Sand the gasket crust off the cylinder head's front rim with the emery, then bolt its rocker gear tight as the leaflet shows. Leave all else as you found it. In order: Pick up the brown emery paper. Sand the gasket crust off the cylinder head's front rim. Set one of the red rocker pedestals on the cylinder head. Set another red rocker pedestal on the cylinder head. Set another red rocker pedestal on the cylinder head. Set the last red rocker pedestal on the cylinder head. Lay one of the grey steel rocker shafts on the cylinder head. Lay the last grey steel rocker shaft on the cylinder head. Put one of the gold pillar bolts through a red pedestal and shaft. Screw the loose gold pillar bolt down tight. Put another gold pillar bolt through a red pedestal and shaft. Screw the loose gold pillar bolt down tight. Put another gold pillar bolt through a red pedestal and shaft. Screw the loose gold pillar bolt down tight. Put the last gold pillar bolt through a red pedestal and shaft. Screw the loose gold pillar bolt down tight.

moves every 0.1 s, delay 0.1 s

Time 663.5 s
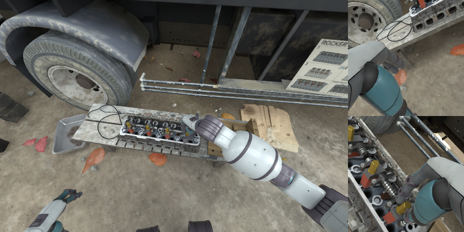C554 R518664339500600500469500595000t510546653i538568655m509556587e621624248 L390671251500600501508501400119t521513652i530370654m506370654e390579116 E494555

Rt509507499i495494498
Rt509506499
Rt510506499
Rt510506498i496494497
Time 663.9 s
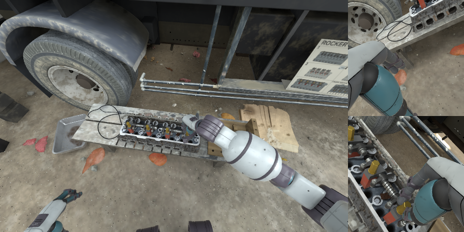C554 R518664339500600500469500595000t512546653i534568655m509556587e621624248 L390671251500600501508501400119t521513652i530370654m506370654e390579116 E494555

Rt511507497i495494497
Rt511507497i494493497
Rt511508497i495492497
Rt510509497i496491497
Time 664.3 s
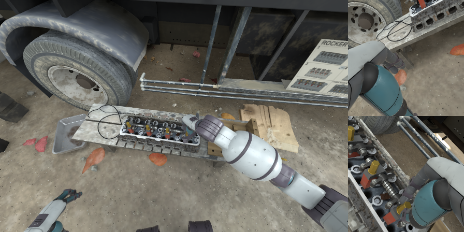C554 R518664339499600500469500595001t518543653i529572655m509556587e621624248 L390671251500600501508501400119t521513652i530370654m506370654e390579116 E494555

hold
Rt504500500i498499500
Rt502497500i499502500
Rt501496500i499503499
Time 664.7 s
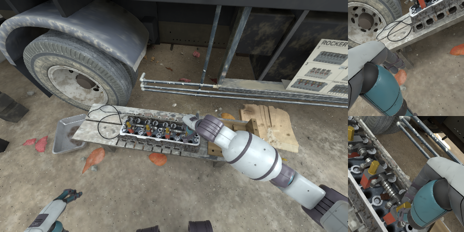C554 R518664339500600500469500595003t524542653i524575656m509556587e621624248 L390671251500600501508501400119t521513652i530370654m506370654e390579116 E494555

Rt497497500i503501499
Rt491500500i509499499
Rt487505500i513495500
Rt487507500i512493500
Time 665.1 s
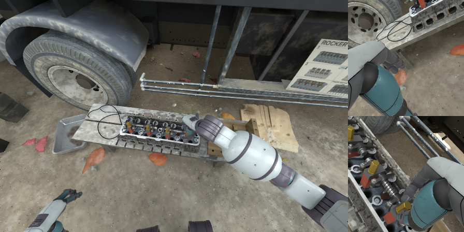C554 R518664339500600500469500595007t519539653i529576655m509556587e621624248 L390671251500600501508501400119t521513652i530370654m506370654e390579116 E494555

Rt494508500i506492500
Rt502509499i499491498
Rt508510498i495490497
Rt510507499i495493498
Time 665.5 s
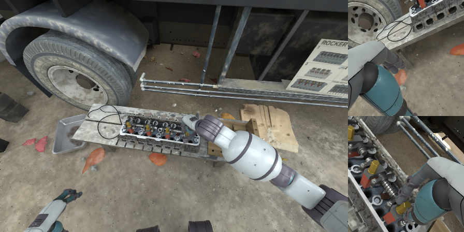C554 R519664339500600500469500595000t511547653i537567655m509556587e621624248 L390671251500600501508501400119t521513652i530370654m506370654e390579116 E494555

hold
Rt509506499i496494498
Rt509506498i495494497
R500501500t510507498i495494497
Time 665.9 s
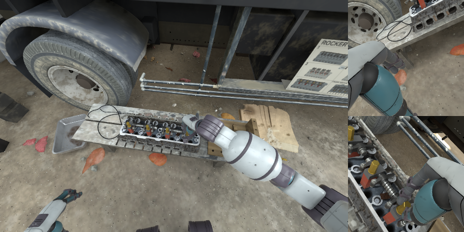C554 R518664339500600500469500595000t513546653i534568655m509556587e621624248 L390671251500600501508501400119t521513652i530370654m506370654e390579116 E494555

Rt511507498i495493497
Rt511508497i495492497
Rt511509497i495491497
Rt510510497
